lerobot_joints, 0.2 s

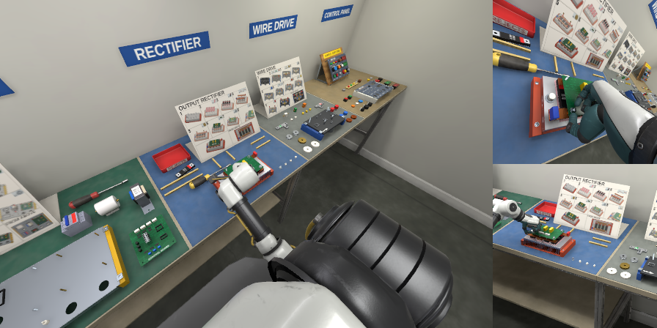R joints -2 5 114 -18 -77 34, 422 -313 80, 7 -4 -100, 83 -54 8, 7, tips 18 31 106, 18 63 108, 6 44 74, -10 40 66, -21 39 59. Torso joints 447. Base. Head -39 48. Camera 51 -53 698, 52 -42 -74, -63 -77 0
{"j1.pos": -2.0, "j2.pos": 5.0, "j3.pos": 114.0, "j4.pos": -17.7, "j5.pos": -76.8, "j6.pos": 33.5, "grip.pos": 7, "thumb_x.pos": 18.0, "thumb_y.pos": 31.3, "thumb_z.pos": 106.4, "index_x.pos": 18.1, "index_y.pos": 62.6, "index_z.pos": 107.5, "middle_x.pos": 6.4, "middle_y.pos": 43.6, "middle_z.pos": 73.8, "ring_x.pos": -9.6, "ring_y.pos": 40.2, "ring_z.pos": 65.7, "little_x.pos": -21.3, "little_y.pos": 39.0, "little_z.pos": 59.3, "t1.pos": 447.3, "forward.pos": 0.0, "left.pos": 0.0, "turn_left.pos": 0.0, "pan.pos": -39.3, "tilt.pos": 48.0}

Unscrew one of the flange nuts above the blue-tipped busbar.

{"j1.pos": -0.3, "j2.pos": 1.2, "j3.pos": 111.3, "j4.pos": -26.2, "j5.pos": -78.5, "j6.pos": 39.6, "grip.pos": 7, "thumb_x.pos": 18.0, "thumb_y.pos": 31.2, "thumb_z.pos": 106.4, "index_x.pos": 18.2, "index_y.pos": 62.3, "index_z.pos": 107.4, "middle_x.pos": 6.4, "middle_y.pos": 43.7, "middle_z.pos": 74.0, "ring_x.pos": -9.6, "ring_y.pos": 39.9, "ring_z.pos": 65.5, "little_x.pos": -20.8, "little_y.pos": 39.0, "little_z.pos": 58.6, "t1.pos": 447.4, "forward.pos": 0.0, "left.pos": 0.0, "turn_left.pos": 0.0, "pan.pos": -39.2, "tilt.pos": 48.0}
